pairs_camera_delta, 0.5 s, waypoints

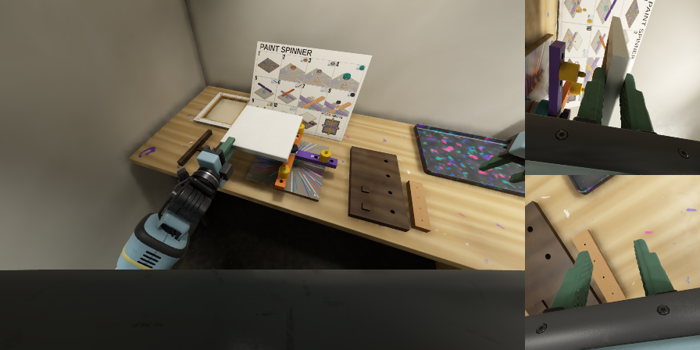R 540 -8 401, 27 26 93, 78 50 -37, 44. L -92 -89 521, 35 -75 57, 0 -61 -80, 16. Base. Head 0 53. Camera 505, 0 -60 -80

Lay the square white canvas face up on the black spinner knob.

R: position x=+0 y=+0 z=+0 | L: position x=+89 y=+18 z=-10 rotation rx=+0.3 ry=+0.4 rz=-1.1 grip=-16
